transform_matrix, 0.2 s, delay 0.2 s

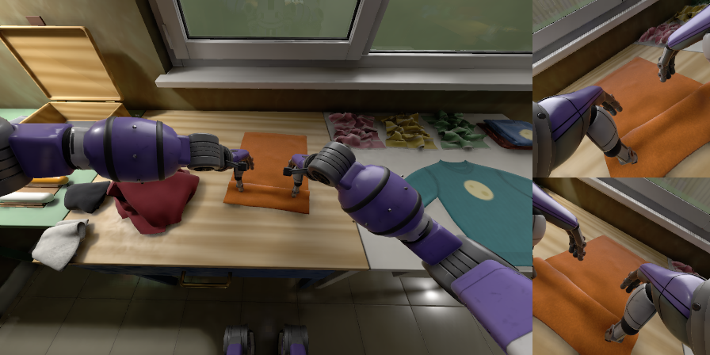R 500 -83 834, -3 15 -99, 100 2 -2, 80, tips 15 -1 124, 21 94 125, 4 94 125, -12 95 121. L 520 67 832, -7 -14 -99, -97 24 3, 79, tips 15 0 125, 21 -94 126, 4 -94 125, -13 -94 122. Base. Head 0 53. Camera 165 0 1293, 61 0 -79, 0 -100 0
right matrix: -0.013 1.000 -0.027 0.500 0.988 0.017 0.152 -0.083 0.153 -0.024 -0.988 0.834; gripper: 0.080; thumb: 0.015 -0.001 0.124; index: 0.021 0.094 0.125; middle: 0.004 0.094 0.125; ring: -0.012 0.095 0.121
left matrix: -0.233 -0.970 -0.067 0.520 -0.960 0.241 -0.140 0.067 0.152 0.032 -0.988 0.832; gripper: 0.079; thumb: 0.015 0.000 0.125; index: 0.021 -0.094 0.126; middle: 0.004 -0.094 0.125; ring: -0.013 -0.094 0.122
base: 0.000 0.000 0.000
head: 0.000 0.919

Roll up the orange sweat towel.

right matrix: -0.013 0.999 0.040 0.473 0.985 0.006 0.174 -0.075 0.174 0.042 -0.984 0.829; index: 0.021 0.093 0.126
left matrix: -0.258 -0.966 -0.007 0.490 -0.950 0.255 -0.180 0.067 0.175 -0.039 -0.984 0.827; gripper: 0.080; thumb: 0.015 0.000 0.124
